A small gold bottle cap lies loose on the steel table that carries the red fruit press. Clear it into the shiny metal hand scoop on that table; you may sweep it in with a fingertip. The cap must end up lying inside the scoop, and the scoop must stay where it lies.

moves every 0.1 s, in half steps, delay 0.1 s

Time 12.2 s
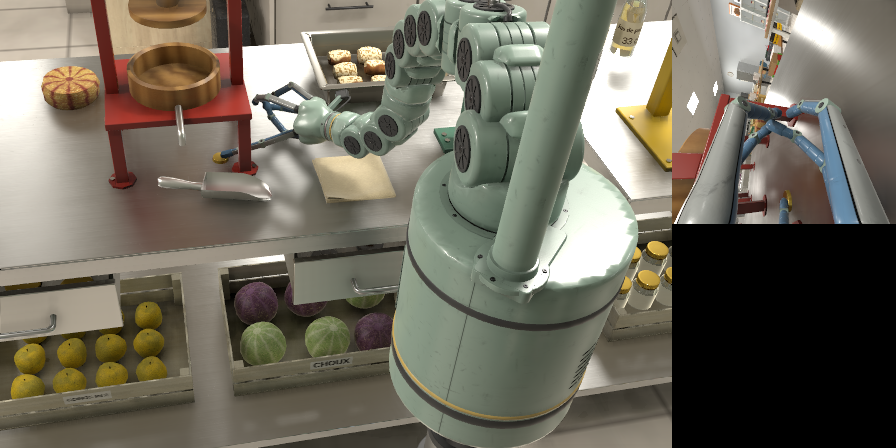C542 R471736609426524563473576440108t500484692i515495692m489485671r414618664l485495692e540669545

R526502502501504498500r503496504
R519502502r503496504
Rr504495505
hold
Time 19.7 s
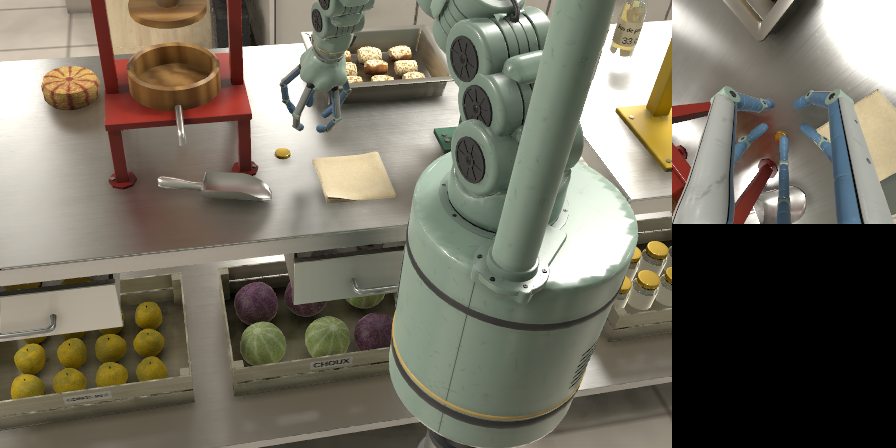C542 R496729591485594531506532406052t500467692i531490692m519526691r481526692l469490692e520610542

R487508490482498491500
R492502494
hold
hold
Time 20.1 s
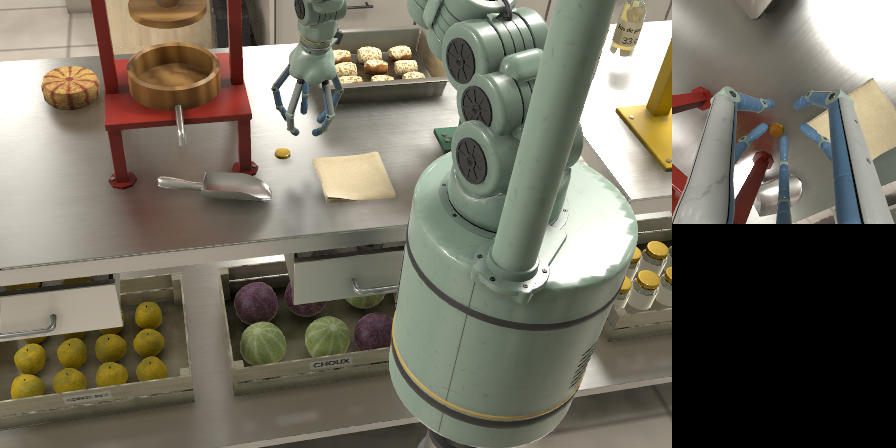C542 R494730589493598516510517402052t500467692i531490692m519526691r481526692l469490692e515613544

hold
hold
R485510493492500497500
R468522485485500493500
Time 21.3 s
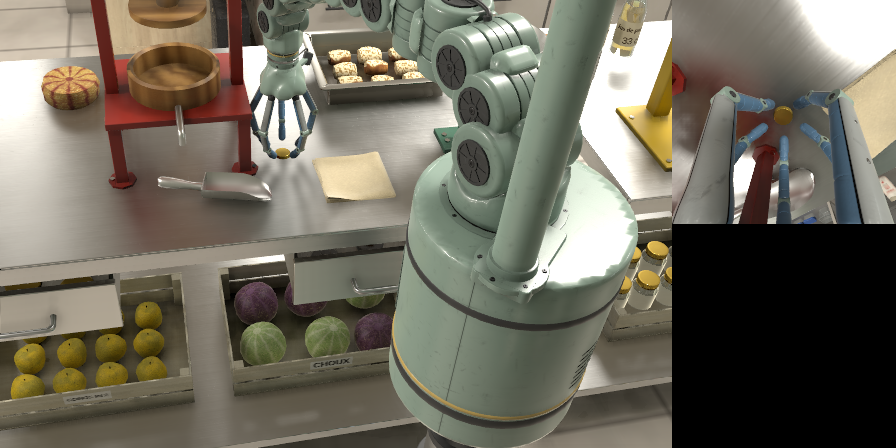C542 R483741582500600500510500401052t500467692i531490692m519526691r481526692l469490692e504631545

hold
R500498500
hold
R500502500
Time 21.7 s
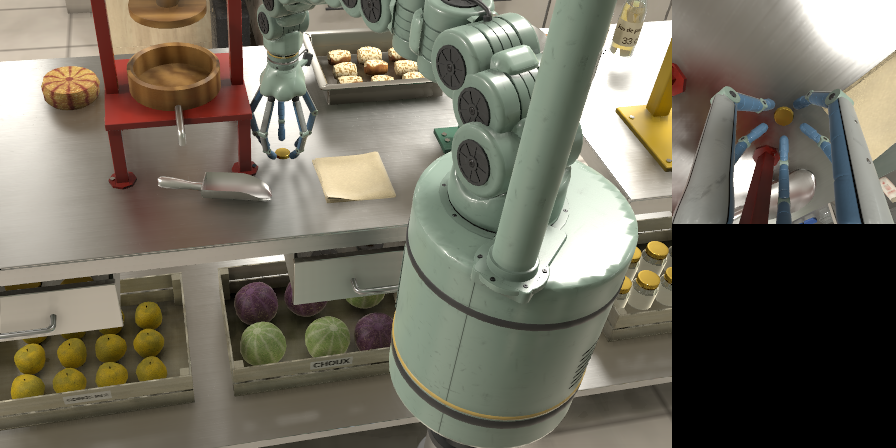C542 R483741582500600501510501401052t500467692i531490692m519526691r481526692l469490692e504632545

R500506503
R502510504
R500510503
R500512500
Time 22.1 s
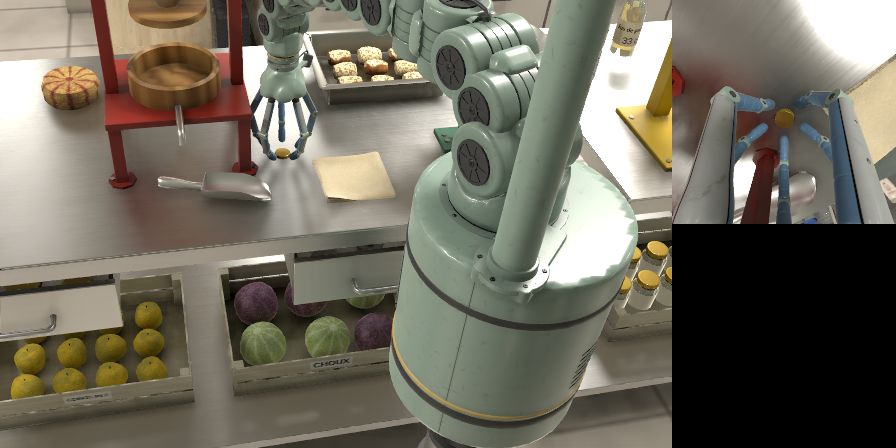C542 R483743582500600501510501401052t500467692i531490692m519526691r481526692l469490692e504633546

R501512498
R501512498
R500500500
hold
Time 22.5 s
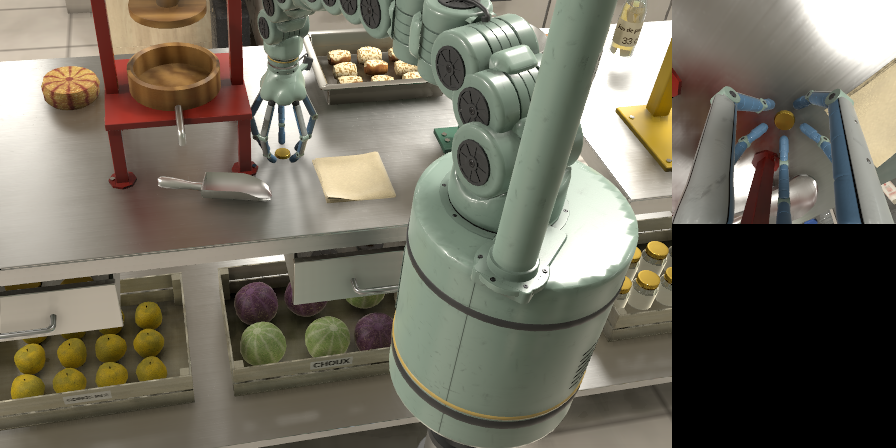C542 R483744582500600501510501401052t500467692i531490692m519526691r481526691l469490692e505635546

hold
hold
hold
hold
R501504498
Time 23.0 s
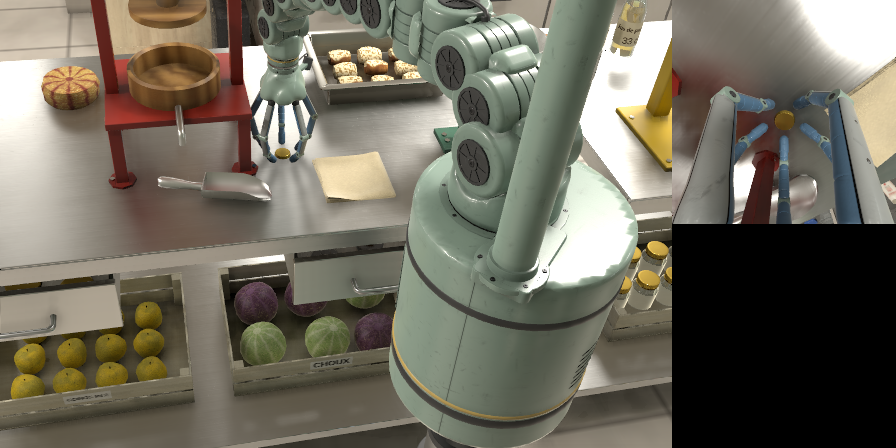C542 R483744582500600501510501401052t500467692i531490692m519526691r481526691l469490692e504635546

R501506498
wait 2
Rt500506500i495502500m497496500r503496500l505502500
hold
Rt500506500
Rt500506500i495502500m497496500r503496500l505502500
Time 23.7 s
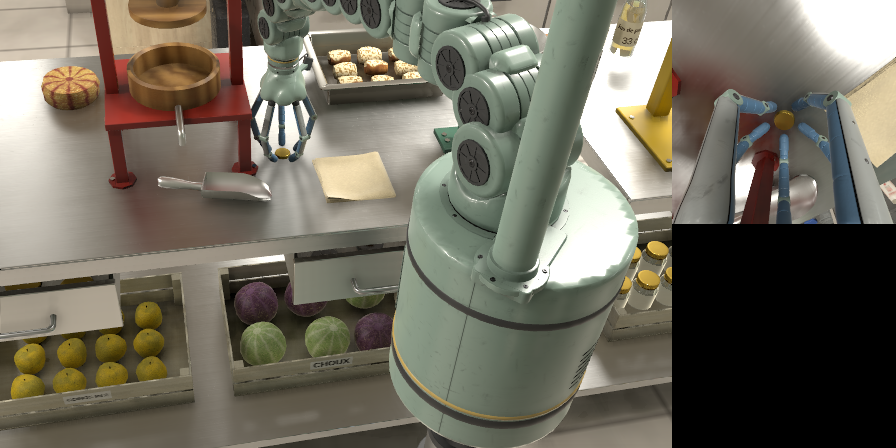C542 R483744582500600501510501401043t500473692i527491691m517523691r483523691l473491691e505635546

Rt500505500
Rt500505500i495501500m497496500r503496500l505501500
Rt500505500i495501500m497497500r503497500l504501500
Rt500505500m498497500r502497500l504501500
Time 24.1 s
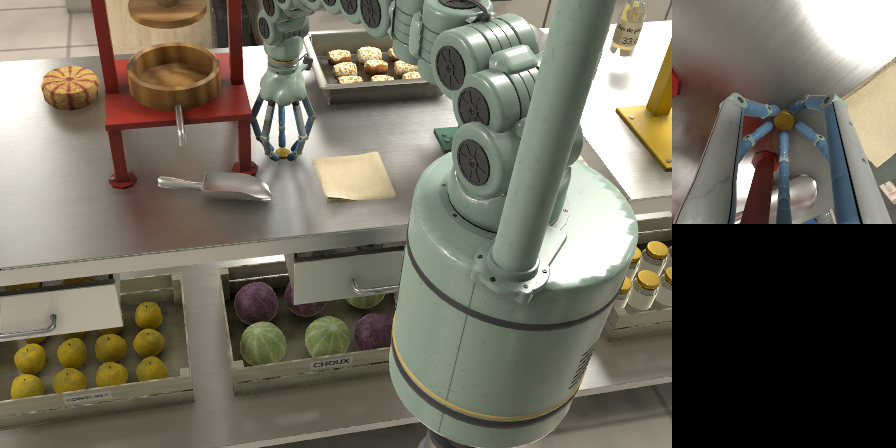C542 R483744582500600501510501401035t500478692i523493691m514520691r486520691l477492691e505635546

Rt500505500i496501500m498497500r502497500l504501500
Rt500501500i496501500m497497500r503497500l504501500
Ri496501500m500501500r500501500l504501500
Rt500502499i499500500m500499500r500499500l501500500
Rt500510496i490503496m494491496r506491496l510503496
Rt500516494i481506492m487482492r513482492l519506492
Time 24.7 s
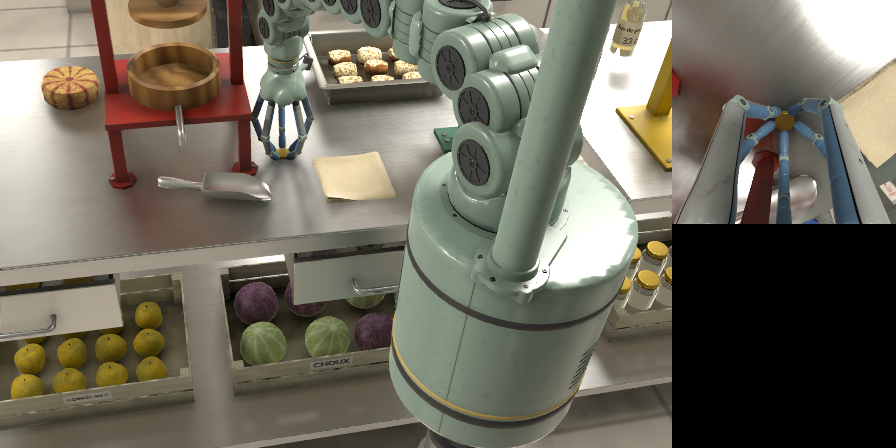C542 R483744582500600501510501401029t500482692i518494692m513518691r487518691l481494692e505634546

Rt500520492i474509488m483477488r517476488l526509488
hold
Rt500512495i480507492m487482492r513482492l520507492
Rt500514494i478507491m486481491r514481491l522507491
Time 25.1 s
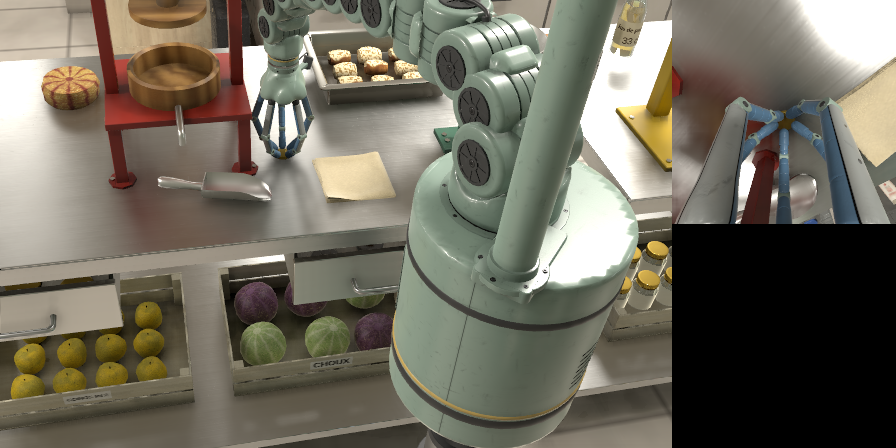C542 R483744582500600501510501401019t500489689i514495690m510514690r489515690l485495690e505634546

Ri478507490m486480490r514480490l522507490
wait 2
R501502498
R504494498
R505482496
R508468496500502500500
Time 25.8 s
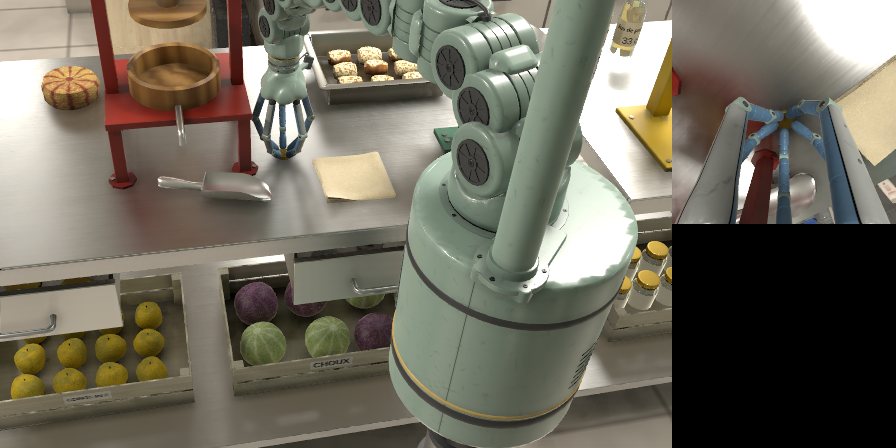C542 R484743582500600500510500401019t500489690i514495690m510514690r489514690l485495690e505633546

R509460492499504502500
R514460478499506502500
R521462460500510503500
R525470438499514502500
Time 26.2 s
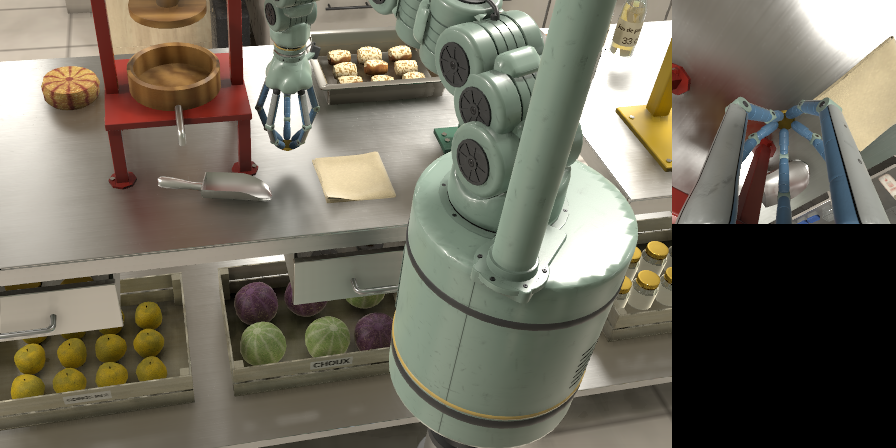C542 R486735579499600501507501400019t500489690i514495690m510514690r489514690l485495690e506623545

R517478422500518503500
R503486414499520504500
R485494412499522504500
R465498422498522506500
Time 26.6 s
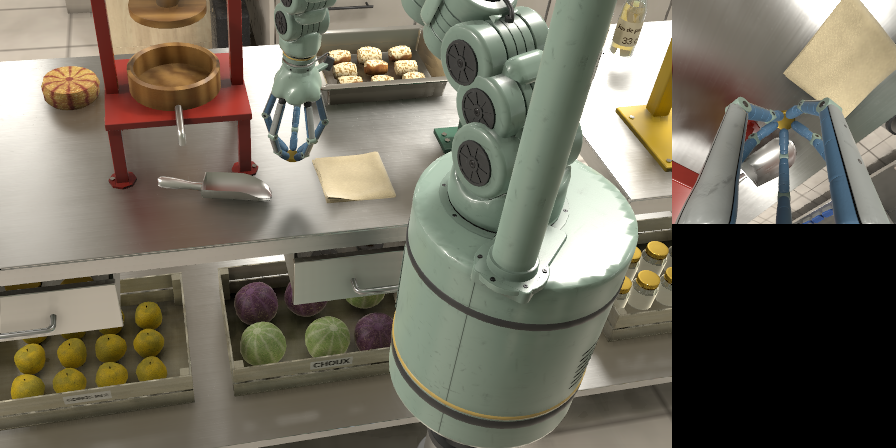C542 R488731563495600503493503400019t500489690i514495690m510514690r489514690l486495690e508610537

R446500433498520506500
R435500444499518507500
R433502466501516506500
R438502485501512506500
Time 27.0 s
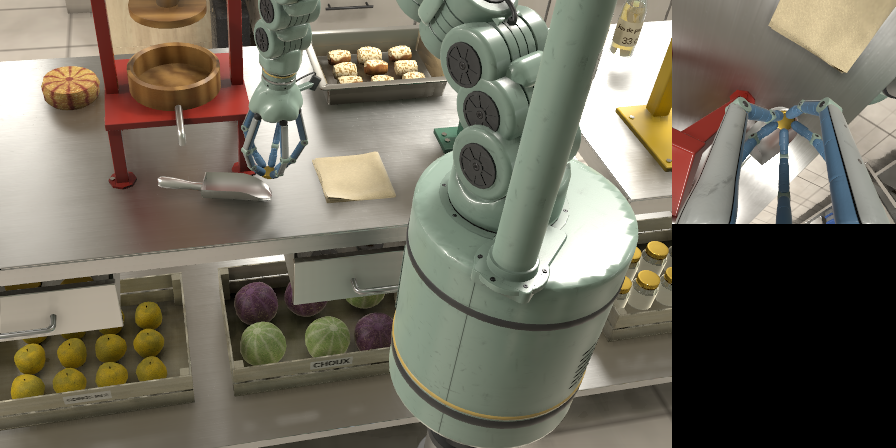C542 R477731549491600504479502402019t500488690i514495690m510514690r490514690l485495690e501606528

R450502496499508504500
R462502501499506504500
R480502500
R493500499
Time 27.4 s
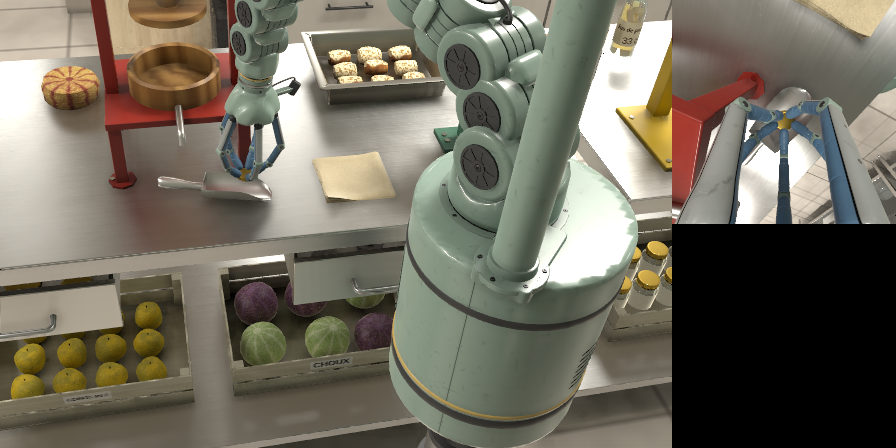C542 R467731548490599505473502404019t500488690i514495690m510514690r490514690l485495690e494608525

hold
hold
hold
R500512497
R500524497
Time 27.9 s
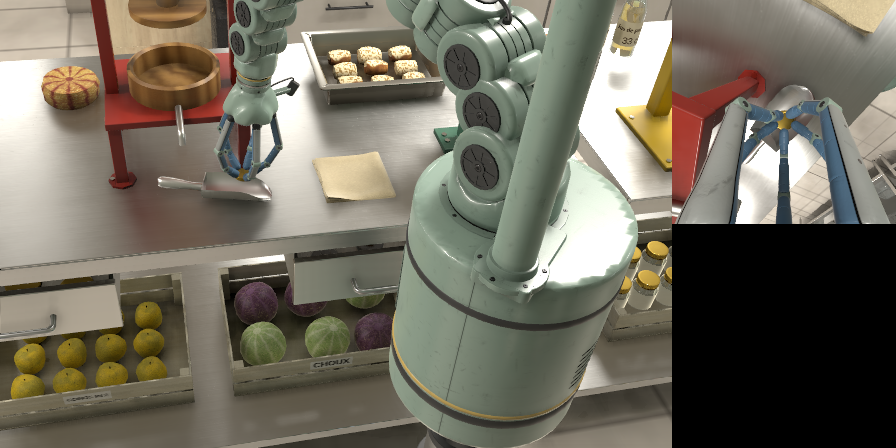C542 R467731548489599505473501404019t500488690i514495690m510514690r490514690l485495690e494609525

R500530497
R501526498
R501522498
R500516500
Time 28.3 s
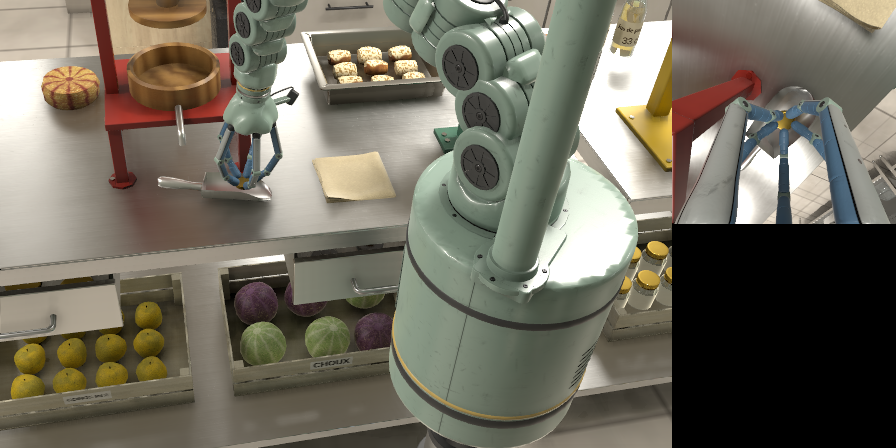C542 R467737548489599504473501404019t500488690i514495690m510514690r490514690l485495690e493613525

R499512502
R499508502
R500506500
hold
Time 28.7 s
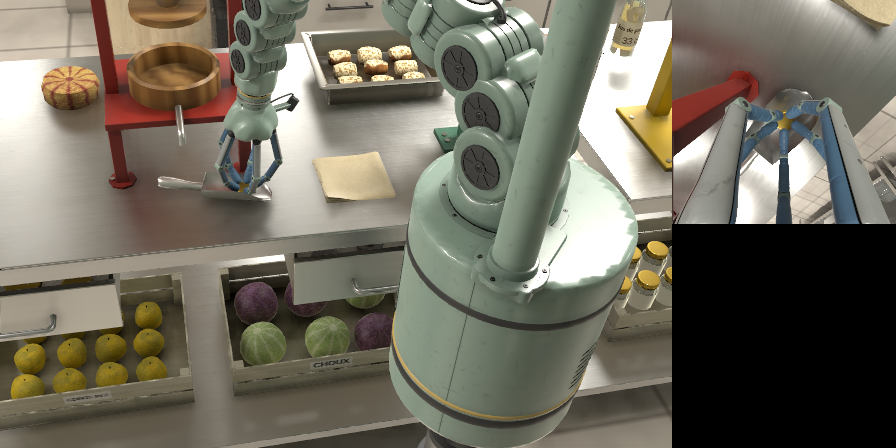C542 R467739548489599504473501404019t500488690i514495690m510514690r490514690l485495690e493616526

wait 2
Rt500513494i480506491m487482491r513482491l520506491
Rt500504498i490503496m493490496r507490496l510503496
Rt500494501i501500500m499499500r501499500l499500500
Rt500491502i506498502m502503502r498502502l495498502
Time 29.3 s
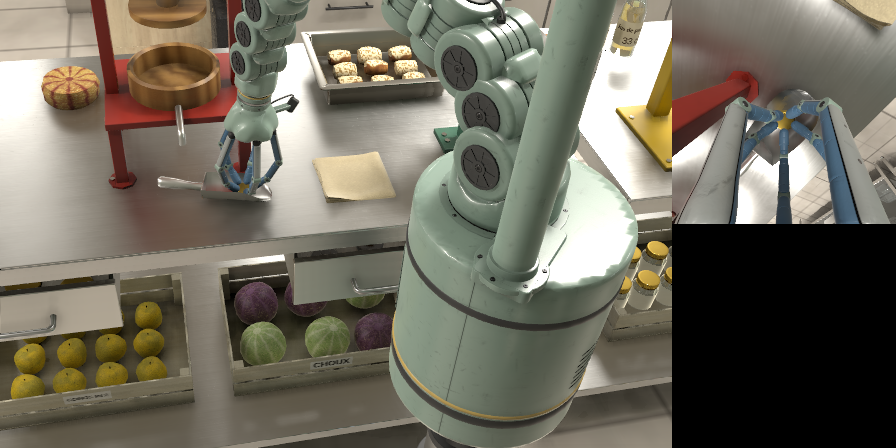C542 R467740548489599505473501404019t500488690i514495690m510514690r490514690l485495690e493616526

Rt500490503r498503502l494498502
hold
Rt500499500r499501500l498500500
hold
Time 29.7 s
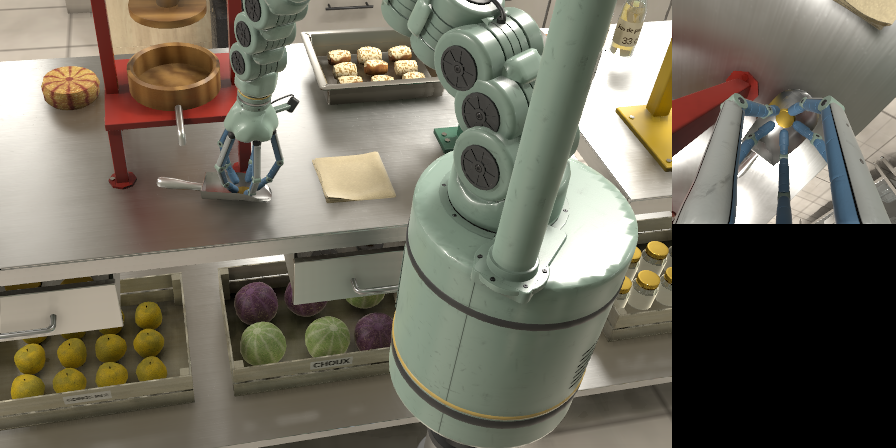C542 R467740548489599505473501404029t500479692i520494692m512517692r488517692l480494692e493616526

hold
hold
R500492500
R500482500
R500474500
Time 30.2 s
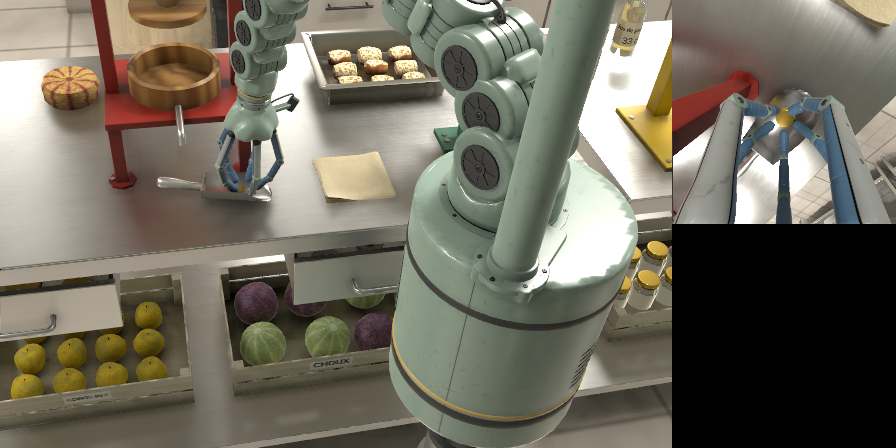C542 R467739548489599505473501404029t500479692i520494692m512517692r488517691l480493691e493615526

R501468498
R504460495
R509452492498500499500
R516444482496500495500
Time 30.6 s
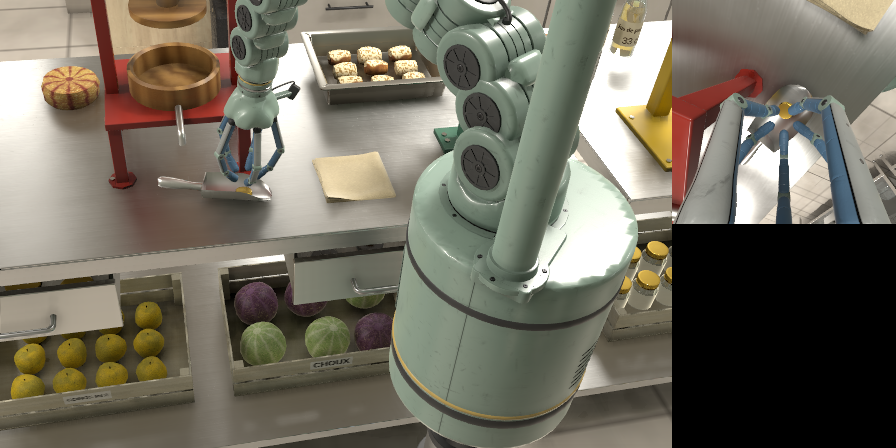C542 R467731547489599505473502404029t500479692i520494692m512517692r488517691l480493691e494609524

R523436470496500489500
R529438459494500488500
R532442456494500488500
R532454459494500488500
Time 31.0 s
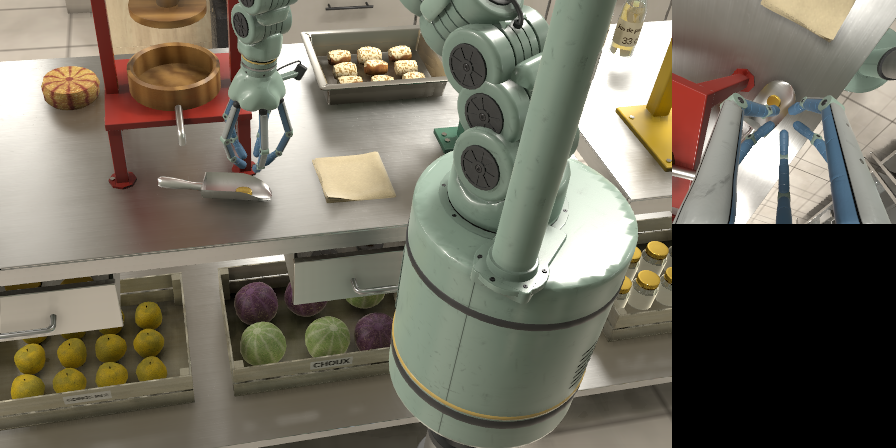C542 R472718540494600503473501404029t500479692i520494692m512517692r488517691l480493691e496597519

R525462468496500489500
R512480481496500492500
R505494494
hold
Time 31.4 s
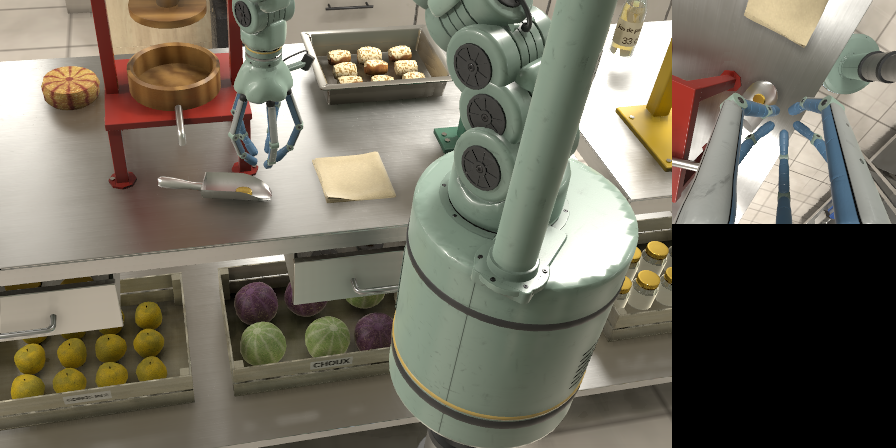C542 R477712535500600501473501404029t500479692i520494692m512517692r488517691l480493691e497589513

R500500500
hold
hold
hold
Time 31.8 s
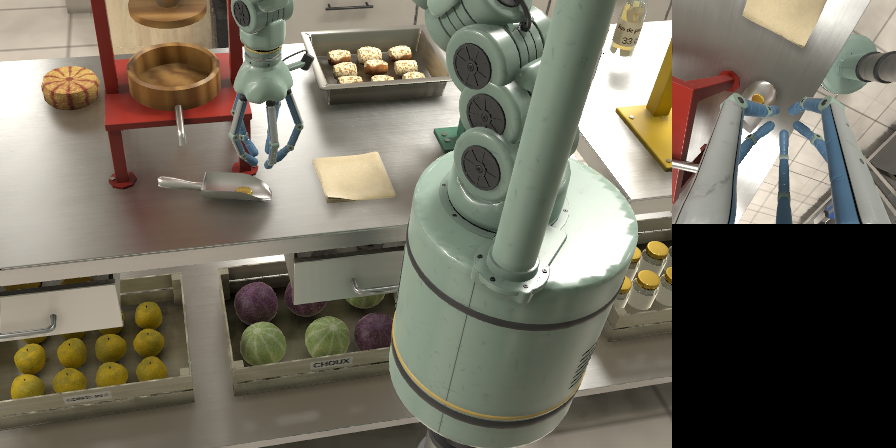C542 R477712535500600500473500404029t500479692i520494692m512517692r488517691l480493691e496589513

hold
hold
hold
hold
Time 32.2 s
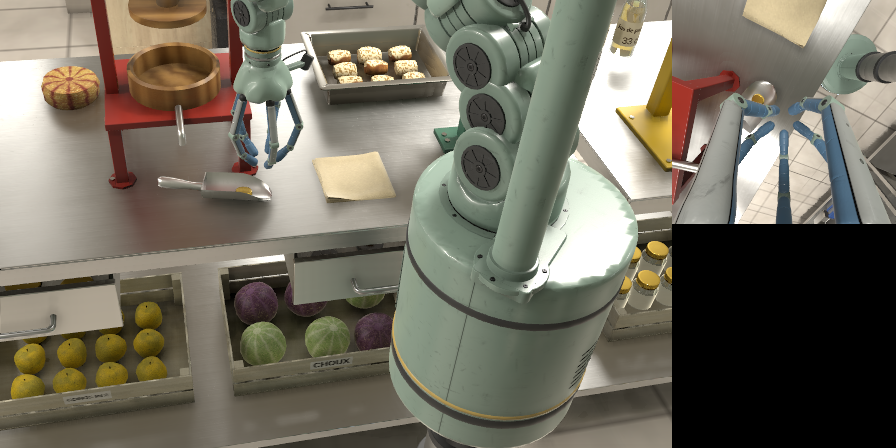C542 R477712535500600500473500404029t500479692i520494692m512517692r488517691l480493691e496589513

done
